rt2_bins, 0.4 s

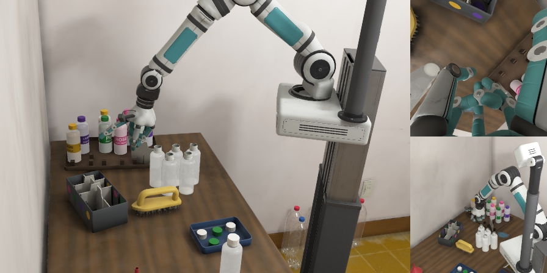R 643 147 147, 22 4 -98, 13 -99 -1, 17, tips 0 -21 147, 112 -36 129, 8 12 146, -9 11 146, 20 7 93. Base. Camera 226 1565 854, 11 -90 -41, -99 -15 6

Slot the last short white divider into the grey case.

0 112 60 128 127 140 75 228 128 128 128 128 128 128 128 128 128 128 128 128 128 128 128 128 128 128
